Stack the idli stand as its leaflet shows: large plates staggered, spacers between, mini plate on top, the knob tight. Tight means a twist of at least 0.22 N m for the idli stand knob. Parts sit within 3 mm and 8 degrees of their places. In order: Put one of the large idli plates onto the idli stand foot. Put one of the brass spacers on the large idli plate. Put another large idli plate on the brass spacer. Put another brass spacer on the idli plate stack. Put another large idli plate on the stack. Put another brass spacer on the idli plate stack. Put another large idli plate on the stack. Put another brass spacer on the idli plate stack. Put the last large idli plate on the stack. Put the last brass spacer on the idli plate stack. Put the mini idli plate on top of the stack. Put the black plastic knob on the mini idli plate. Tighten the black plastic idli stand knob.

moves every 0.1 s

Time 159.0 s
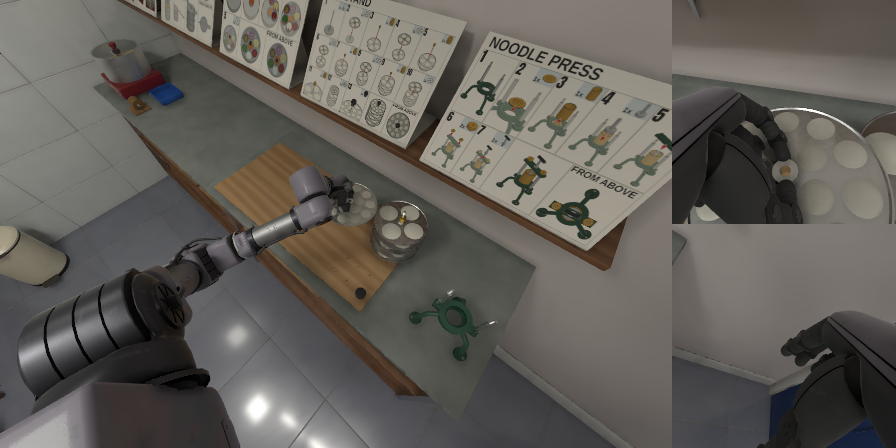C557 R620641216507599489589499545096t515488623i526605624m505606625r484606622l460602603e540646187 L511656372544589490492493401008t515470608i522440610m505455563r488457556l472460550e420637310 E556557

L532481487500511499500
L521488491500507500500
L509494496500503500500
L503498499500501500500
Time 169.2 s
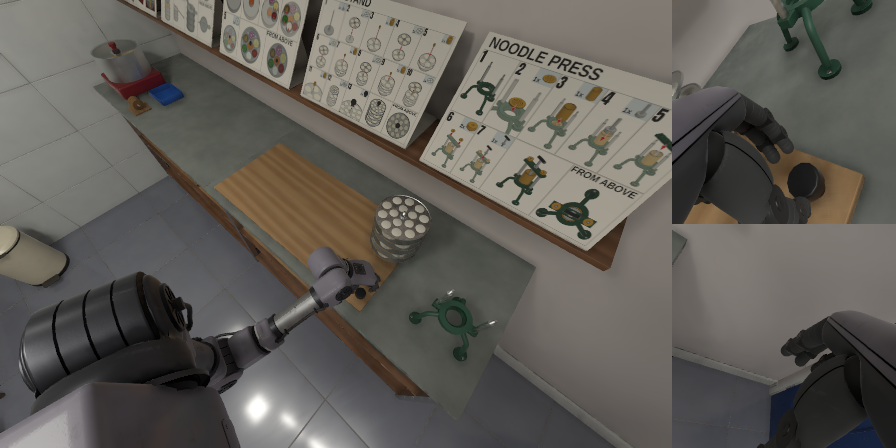C557 R620641216507599489589499545096t515488623i526605624m505606625r484606622l460602603e540646187 L520696317500600500402500480042t515481624i523423625m505424625r489460566l473463559e436655260 E556557

L499513496t500502500r500500501l500500501
L500511498
L500507500
hold
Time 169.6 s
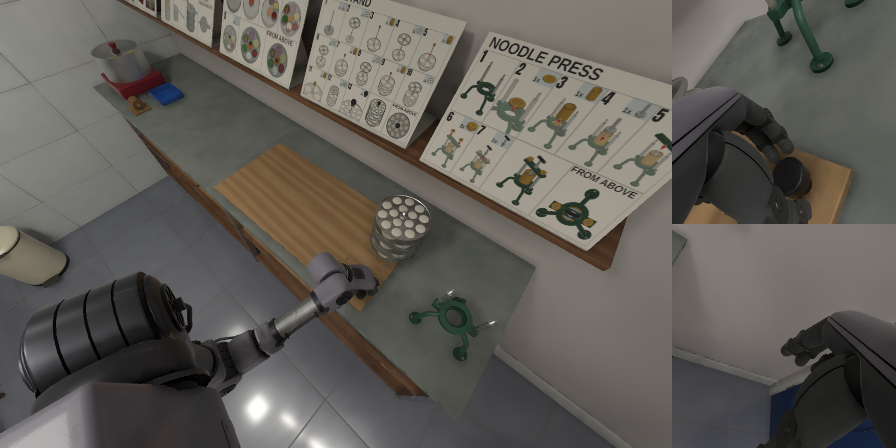C557 R620641216507599489589499545096t515488623i526605624m505606625r484606622l460602603e540646187 L520701316500600499402500480044t515483624i523423625m505423625r489460567l473463560e436655259 E556557

hold
Lt500498500i500501500m500502500
Lt500495500i500505500m500505500
Lm500505500
Lt500495500i500505500m500505500
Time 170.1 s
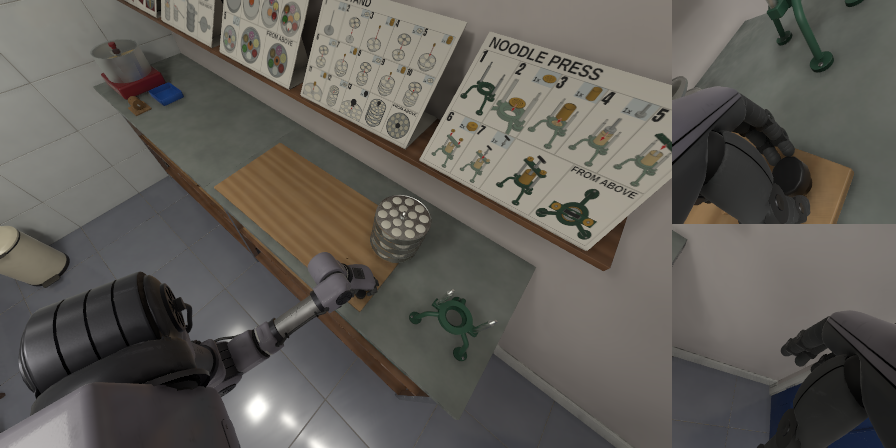C557 R620641216507599490589499545096t515488623i526605624m505606625r484606622l460602603e540646187 L520701316500600500402500480038t515480624i523426625m505426625r489460567l473463560e436655259 E556557

Lt500496500i500505500m500505500
Li500501500m500502500r500500499l500500499
Lt501487497i500506499m500506498r500500498l500500498
Lt502477493i499511497m500510496r500500497l500500497
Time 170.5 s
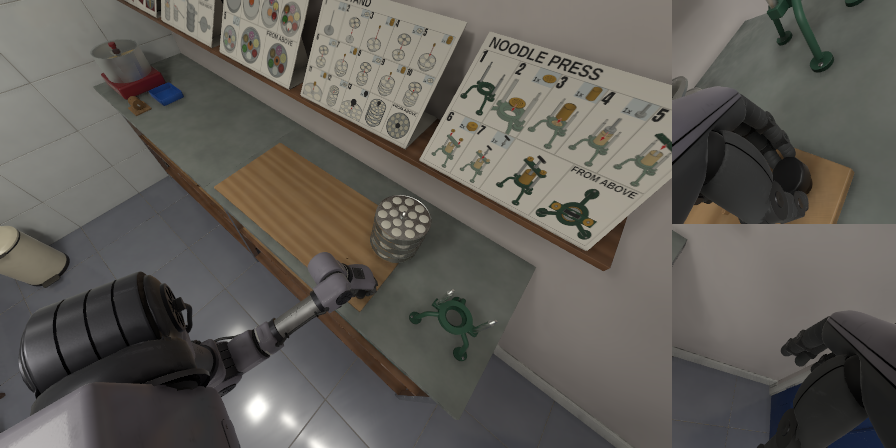C557 R620641216507599490589499545096t515488623i526605624m505606625r484606622l460602603e540646187 L520701316500600500402500480029t515475624i523430625m505431625r489460566l473462559e436655259 E556557

Lm500510496r500500497
Lt501481495m500511497r500500497l500500498
Lt501484496m500510497r500500497l500500498
Lt501486496i499509498m500509497r500500497l500500498
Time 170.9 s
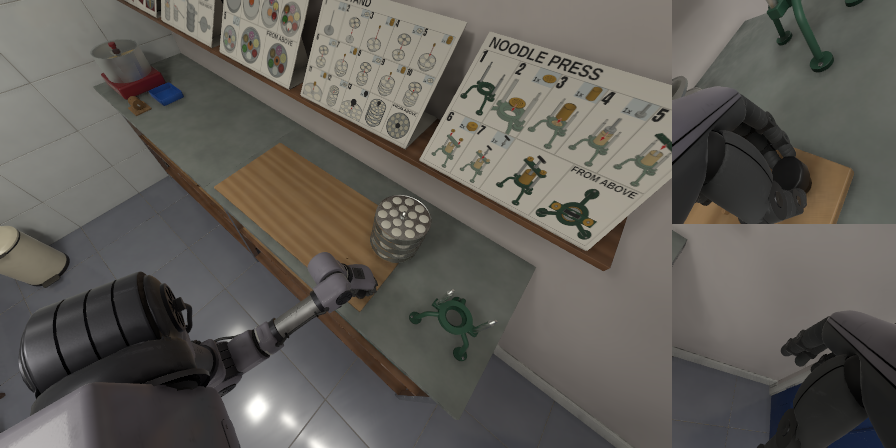C557 R620641216507599490589499545096t515488623i526605624m505606625r484606622l460602603e540646187 L520701316500600500402500480027t515474624i522431625m505432625r489460562l473462556e436655259 E556557

Lt501487497i499507499m500507498r500500497l500500498
L500499500t501490498i500505499m500505499r500499497l500500498
L500494500t501491498m500504499r500499497l500499498
L500488501t501493498i500504499l500499498
